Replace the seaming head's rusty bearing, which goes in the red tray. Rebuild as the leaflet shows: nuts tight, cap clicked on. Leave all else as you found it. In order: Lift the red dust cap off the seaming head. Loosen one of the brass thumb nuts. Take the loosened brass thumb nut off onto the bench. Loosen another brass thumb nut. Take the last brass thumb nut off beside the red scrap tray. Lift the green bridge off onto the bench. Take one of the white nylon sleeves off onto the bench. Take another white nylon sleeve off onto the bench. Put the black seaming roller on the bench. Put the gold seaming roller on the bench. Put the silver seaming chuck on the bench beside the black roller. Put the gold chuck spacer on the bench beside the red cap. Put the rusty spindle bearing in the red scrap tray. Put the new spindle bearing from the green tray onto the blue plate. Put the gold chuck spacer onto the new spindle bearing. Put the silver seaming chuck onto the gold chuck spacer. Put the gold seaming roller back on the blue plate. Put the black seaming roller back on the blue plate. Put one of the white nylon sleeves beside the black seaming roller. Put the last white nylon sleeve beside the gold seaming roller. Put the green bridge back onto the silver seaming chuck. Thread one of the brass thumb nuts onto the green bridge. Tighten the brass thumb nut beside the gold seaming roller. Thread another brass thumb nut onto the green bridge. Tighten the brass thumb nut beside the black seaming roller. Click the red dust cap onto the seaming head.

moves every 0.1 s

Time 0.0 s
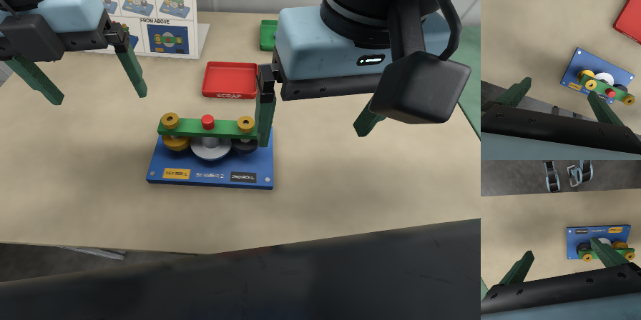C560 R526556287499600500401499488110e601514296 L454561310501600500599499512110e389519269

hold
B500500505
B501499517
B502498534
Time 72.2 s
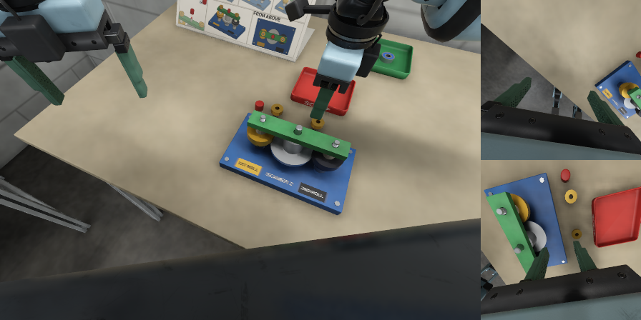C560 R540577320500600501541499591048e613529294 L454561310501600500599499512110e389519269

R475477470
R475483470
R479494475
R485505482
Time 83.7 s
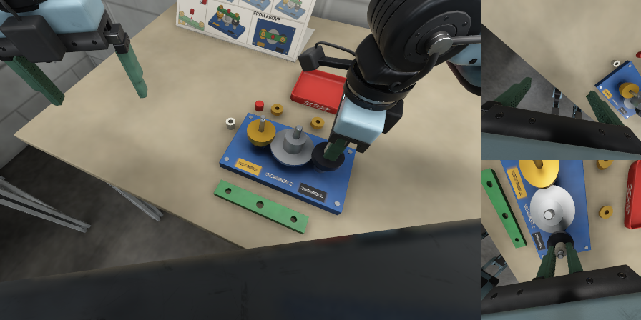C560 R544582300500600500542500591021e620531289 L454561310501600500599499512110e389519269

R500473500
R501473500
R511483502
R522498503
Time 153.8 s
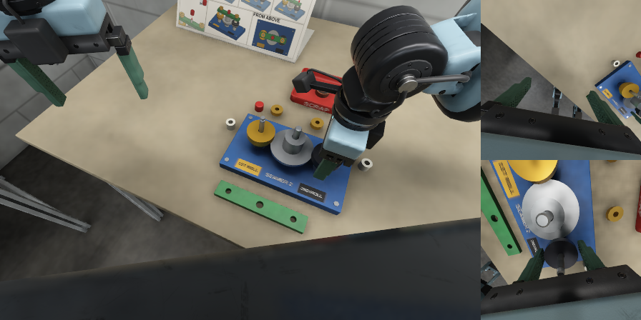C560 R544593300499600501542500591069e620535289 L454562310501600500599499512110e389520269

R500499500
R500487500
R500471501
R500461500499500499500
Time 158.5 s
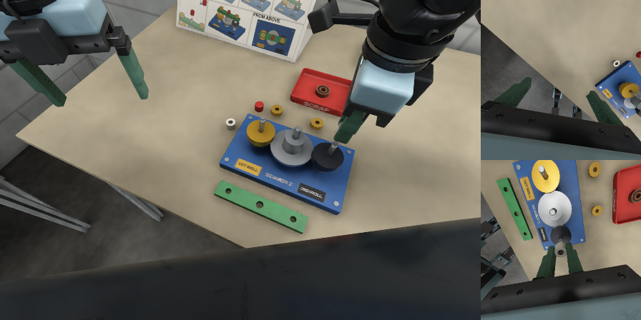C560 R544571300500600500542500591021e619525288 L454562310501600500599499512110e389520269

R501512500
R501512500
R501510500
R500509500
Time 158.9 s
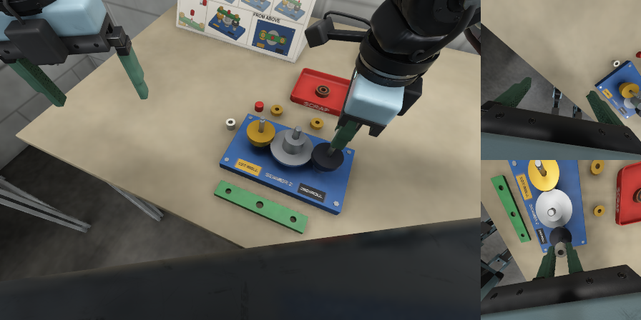C560 R545576300500600500542500591021e620528289 L454562310501600500599499512110e389520269

R500511500
R500519500
R500527500
R500523500
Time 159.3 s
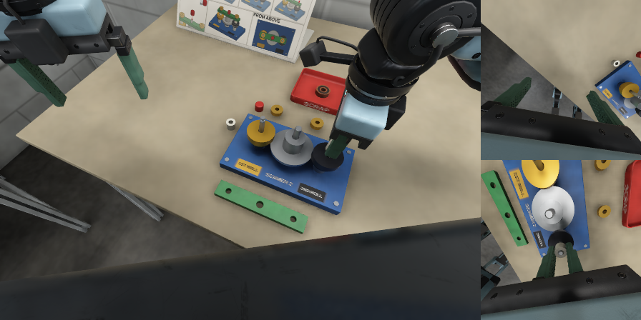C560 R544584300500600500542500591021e620532289 L454562310501600500599499512110e389520270

R500512500
R500504500
hold
hold
R500500500
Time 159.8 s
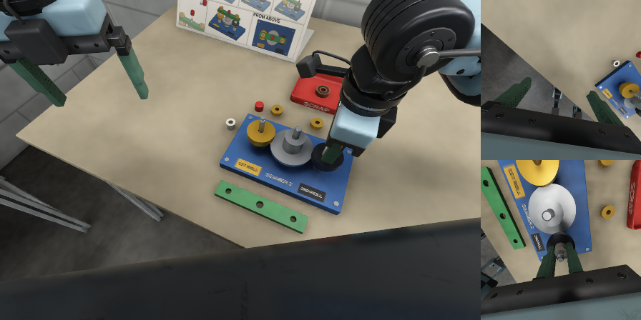C560 R544586300500600500542500591021e620533289 L454562310501600500599499512110e389520269

hold
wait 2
R500500500500500500515
hold
hold
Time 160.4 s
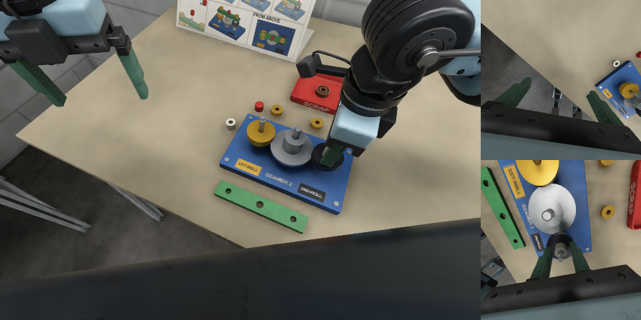C560 R544586300500600500542500591036e620533289 L454562310501600500599499512110e389520269

hold
hold
R500494500
R500485500
R500476500
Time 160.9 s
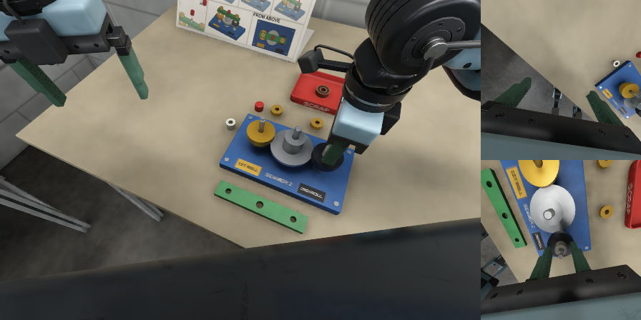C560 R544583300500600500542500591036e620532289 L454562310501600500599499512110e389520269

R499470500500500500503
R491470506
R480474513
R469483521e469485518
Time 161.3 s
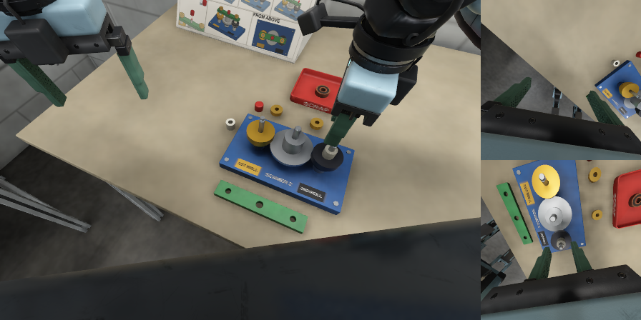C560 R540571303500600500542500591039e615526292 L454562310501600500599499512110e389520270

R461494526
R458504528
R458511528
R459516527
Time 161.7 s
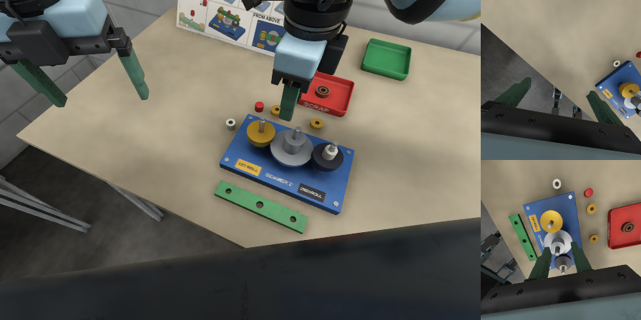C560 R523571315500600499542501591039e598525301 L454562310501600500599499512110e389520270

R460519526
R462524525
R465529524
R470535521
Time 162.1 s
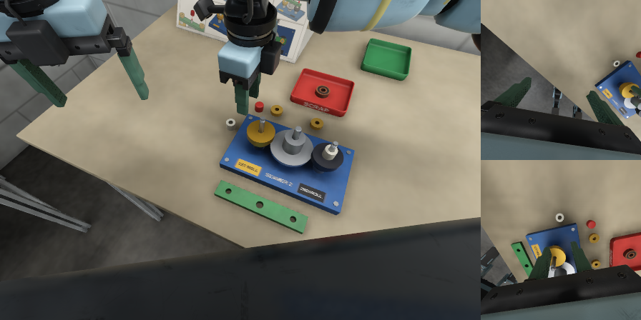C560 R506581326500600499542501591039e580530307 L454562310501600500599499512110e389520270

R476540517
R485536511
R493529505
R498517502
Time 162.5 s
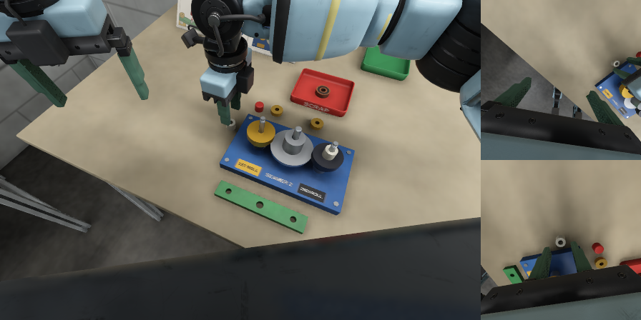C560 R499596331500600499542501591039e572538308 L454562310501600500599499512110e389520269

R500507501501500500500
R500501500
hold
R500500500
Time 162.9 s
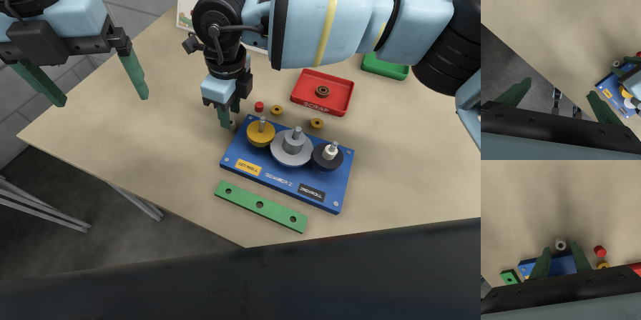C560 R499597331500600500542500591039e572539308 L454562310501600500599499512110e389520270

R500506501
R500514500e500504500
R500516499e500504500
R500512500
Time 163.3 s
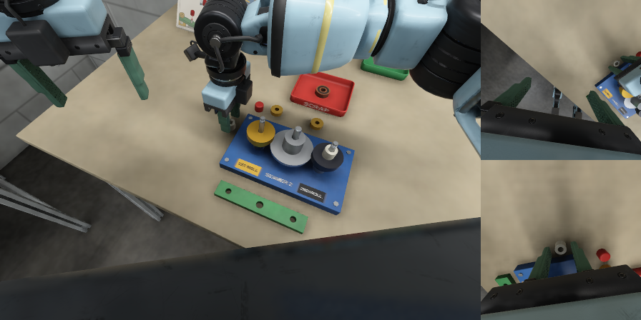C560 R499602331500600500542500591039e571540308 L454562310501600500599499512110e389520269

R500507500
hold
hold
R500500500500500500471
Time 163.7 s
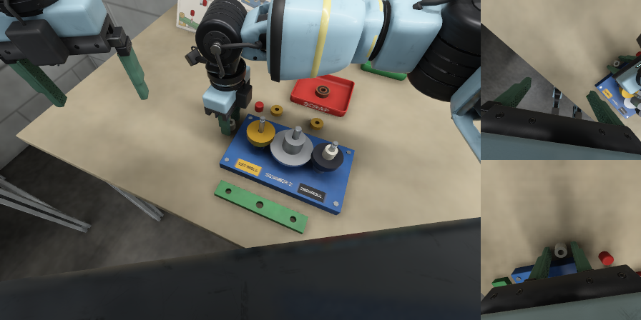C560 R499604331500600500542500591039e571541308 L454562310501600500599499512110e389520270

hold
hold
hold
hold
hold
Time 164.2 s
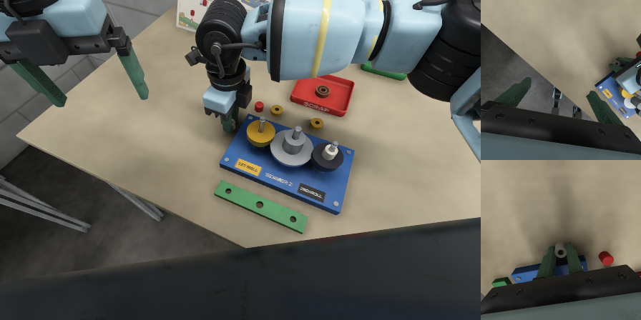C560 R499604331500600500542500591021e571541308 L454562310501600500599499512110e389520270

R500496500
R501489499
R505475495
R510462489
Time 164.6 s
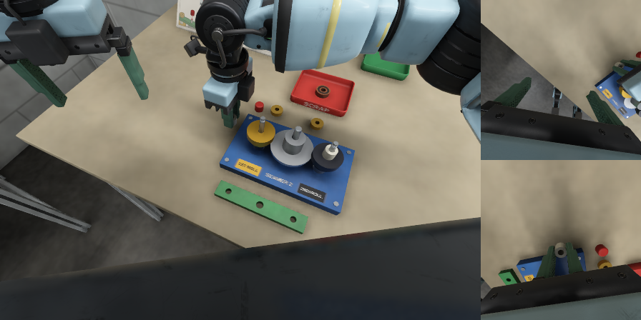C560 R500596329500600500542500591021e573538308 L454562310501600500599499512110e389520269

R516456483
R521457478
R523460476
R523463476
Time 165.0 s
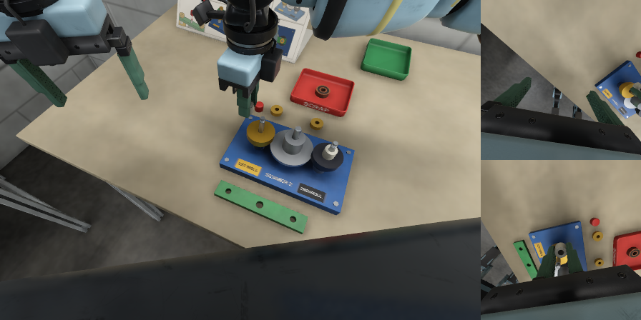C560 R509578320500600501542499591021e583529306 L454562310501600500599499512110e389520269

R520473480
R515483485
R508492491
hold
